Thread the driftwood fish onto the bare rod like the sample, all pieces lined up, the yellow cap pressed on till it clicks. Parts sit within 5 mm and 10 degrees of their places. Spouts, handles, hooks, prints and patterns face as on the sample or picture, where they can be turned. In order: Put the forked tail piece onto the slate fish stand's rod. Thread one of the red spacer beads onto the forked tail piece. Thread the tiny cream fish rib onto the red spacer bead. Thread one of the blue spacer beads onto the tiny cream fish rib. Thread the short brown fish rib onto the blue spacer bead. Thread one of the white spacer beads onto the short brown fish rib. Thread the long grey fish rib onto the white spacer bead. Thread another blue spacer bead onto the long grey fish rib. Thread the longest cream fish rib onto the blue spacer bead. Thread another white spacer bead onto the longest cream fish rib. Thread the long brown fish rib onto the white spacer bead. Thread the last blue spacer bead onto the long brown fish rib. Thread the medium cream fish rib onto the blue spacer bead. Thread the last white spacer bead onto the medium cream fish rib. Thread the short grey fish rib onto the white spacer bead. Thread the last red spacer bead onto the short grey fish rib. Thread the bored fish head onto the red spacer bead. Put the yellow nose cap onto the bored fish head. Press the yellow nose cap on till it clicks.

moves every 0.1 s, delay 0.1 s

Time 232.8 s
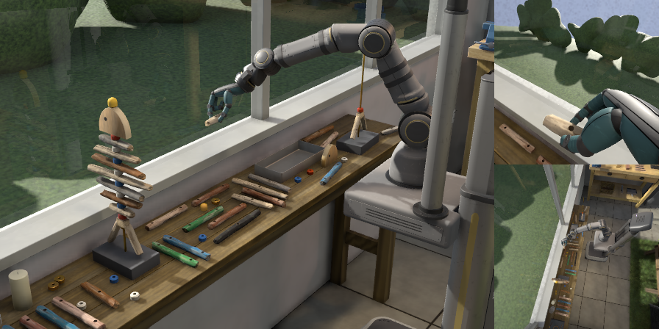C525 R480673702472585455416500554009t513523604i513553605m505537553e587612685

hold
hold
hold
B498495500
B494487500
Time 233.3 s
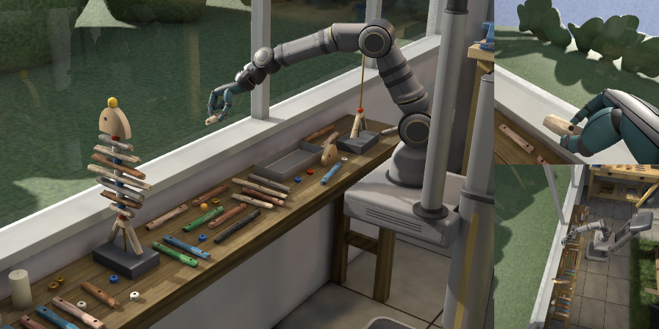C525 R480673702472585455416500554009t513523604i513553605m505537553e587612685

R502499502500501500500 B490477500
B486469500
B482460500
B479453499
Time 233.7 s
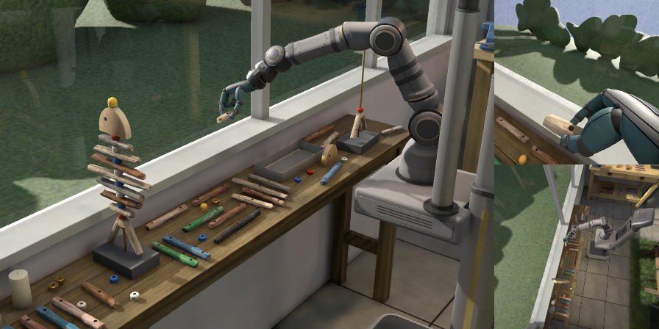C525 R490673708471585455416500554009t513523604i513553605m505537553e595612690

B477447499
B475442499
B473439500
Rt502513496i501489497m500501499 B472437500
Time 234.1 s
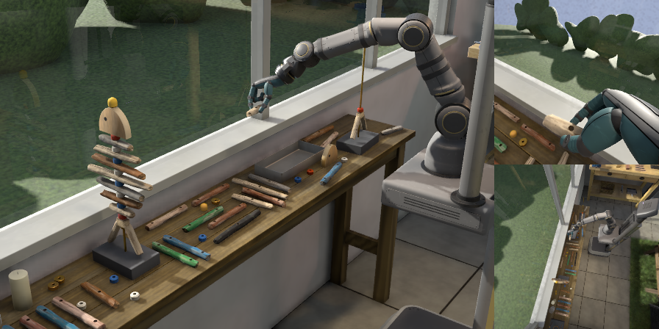C525 R512673721471585455416500555009t513523604i513553605m505537553e616612701

B471436499
B472437499
B473439499
B475443500
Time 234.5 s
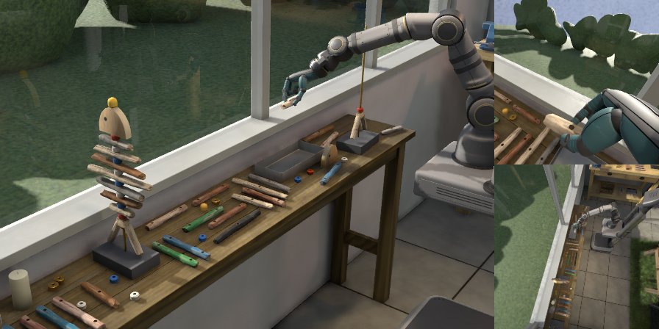C525 R541673737471585455416500555009t513524604i513554606m505538552e648612719

B477449500
B480455500
B483462499
B487471499
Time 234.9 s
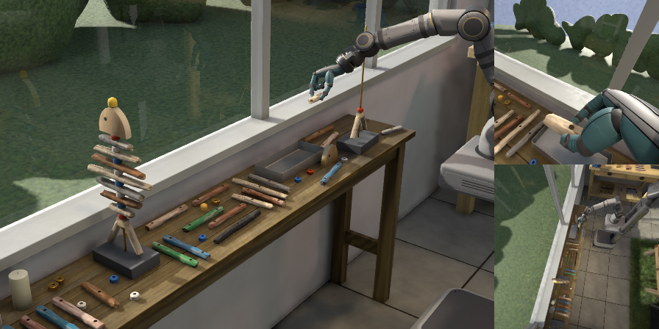C525 R560673747471585455416500555009t513524604i513554606m505538552e667612729

R499500500i502487496 B491480500
B495489500
hold
Rt500511497
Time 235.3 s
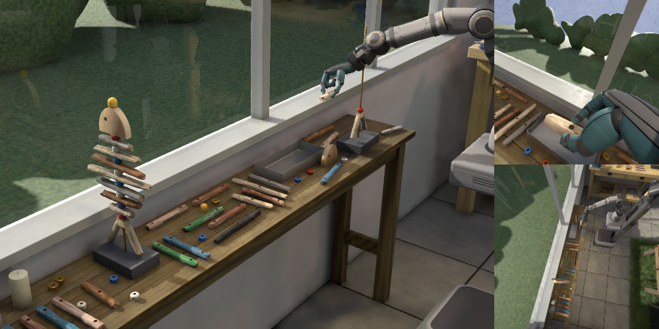C525 R566673750471585455416500555009t513524604i513554606m505538552e673612732

hold
hold
hold
R504491509
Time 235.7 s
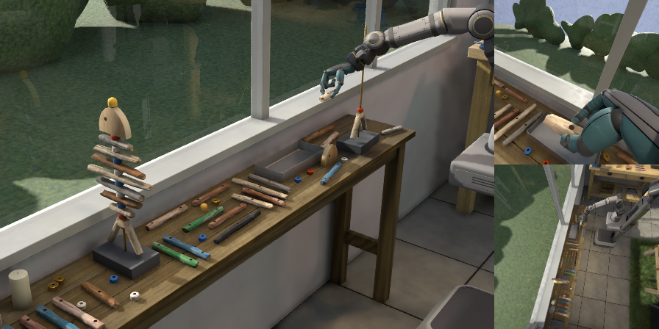C525 R566673750471585455416500555009t513524604i513554606m505538552e673612732

R507481519
R513468531
R517460539
R520454543500501500500
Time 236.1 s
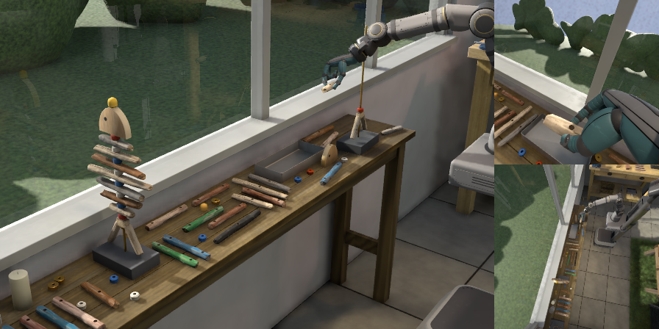C525 R569664759471585455416500555009t513524604i513554606m505538552e675611734

R521452544
R522451543
R523451542500501500500
R525451540
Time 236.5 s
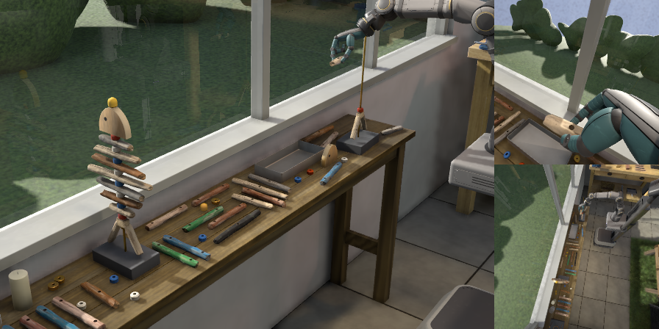C525 R576649772471585456417500556009t513524604i513554606m505538552e678611736

R527451539500501500500
R531454540
R534460541500501500500
R537471540
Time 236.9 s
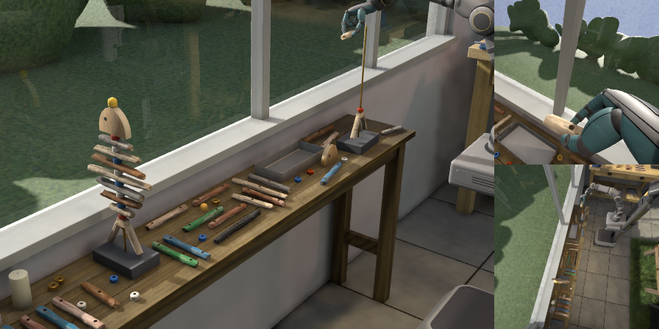C525 R586632786470585456418500557009t513524604i513554606m505538552e678612741

R538481537
R534492531
R526498523
R515501513
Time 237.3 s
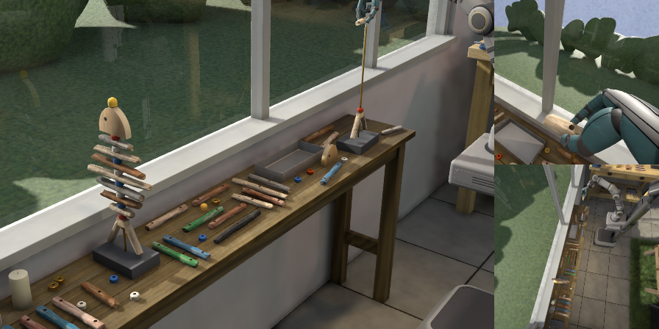C525 R600626799470585456418500557009t513524604i513554606m505538552e681613747

hold
R502500501
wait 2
R499502499
R498504499
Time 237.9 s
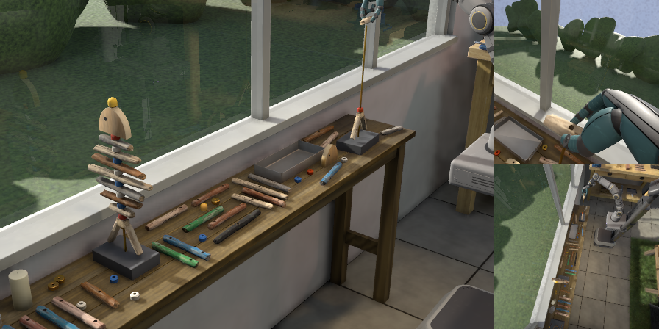C525 R602626801470585456418500557009t513524604i513554606m505538552e681613748

R498506499
R499505500
R500505501
R501505501
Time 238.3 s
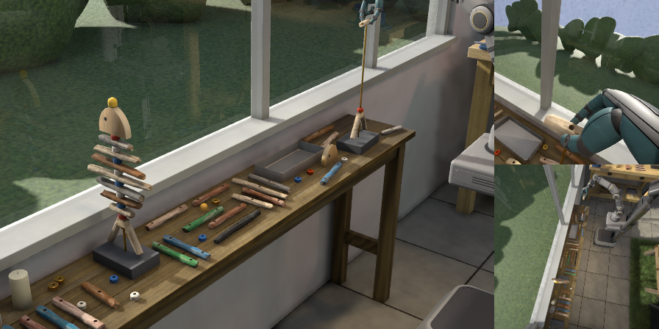C525 R601628800470585456418500557009t513524604i513554606m505538552e681613747

R501505500
R500505500
hold
hold
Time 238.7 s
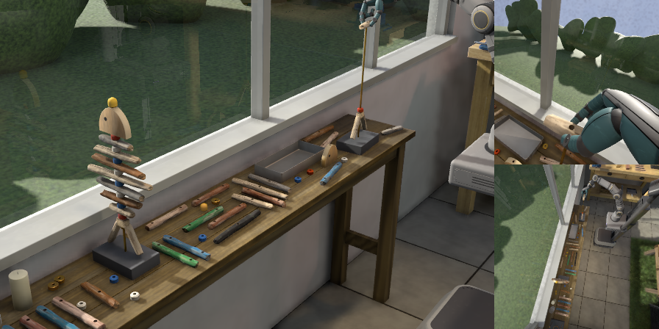C525 R601629800470585456418500557009t513524604i513554606m505538552e682612746

hold
R501509501
R501521501
R500536500
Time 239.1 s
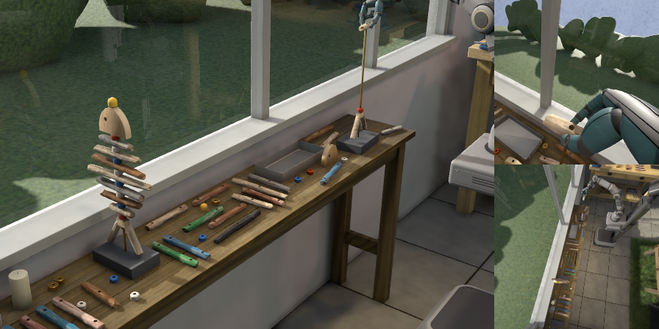C525 R601632800470585456418500557009t513524604i513554606m505538552e682612746

R500547500
R500555500
R500558501
R500560501
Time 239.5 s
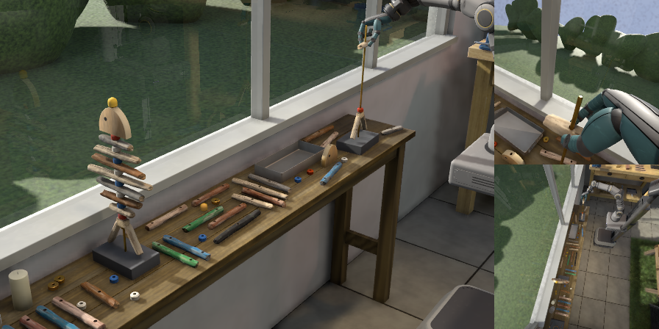C525 R601648800470585456418500557009t513524604i513554606m505538552e684611744

R500561500
R501561500
R501560500
R501560501e488509511
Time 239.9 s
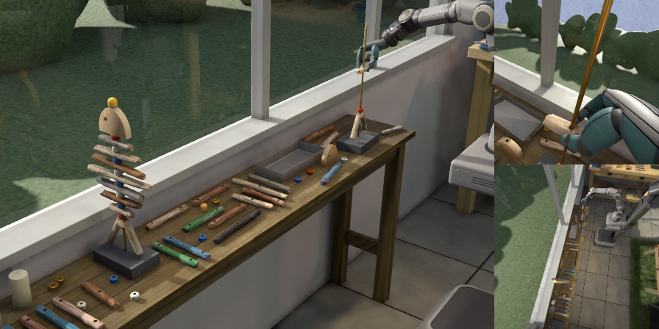C525 R601673800470585456418500557009t513524604i513554606m505538552e682612747

R500558500
R500553500
R500546500
R501536501
